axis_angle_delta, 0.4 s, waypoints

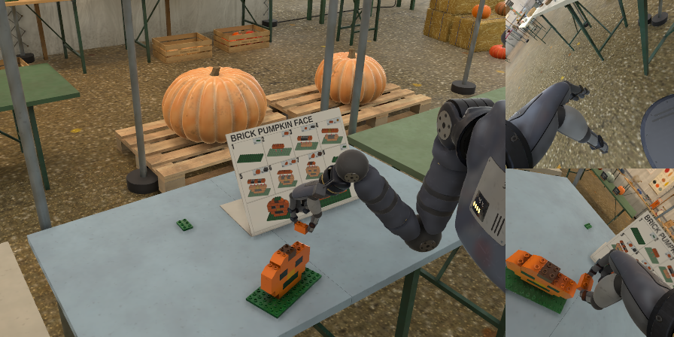R 387 -315 951, 0 0 -100, 71 -71 0, 14, tips 14 26 124, 15 65 125, 7 45 63, -10 43 56, -22 42 51. L 186 249 775, -6 -2 -100, -100 -6 6, 96, tips 15 12 123, 21 -106 124, 4 -106 125, -13 -107 122, -28 -104 102. Base. Camera 638 711 1676, -10 -87 -48, -99 11 2

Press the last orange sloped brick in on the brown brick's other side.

right position: 2.5 3.5 -0.2; rotation: 0.58 0.30 0.75 0.4; gripper: 0.0; thumb: 0.6 3.5 -1.4; index: 0.7 -3.5 -1.7; middle: 0.0 0.0 0.0; ring: 0.0 0.1 0.0; little: 0.0 0.0 0.0
left position: 0.0 0.0 0.0
base: 0.0 0.0 0.0
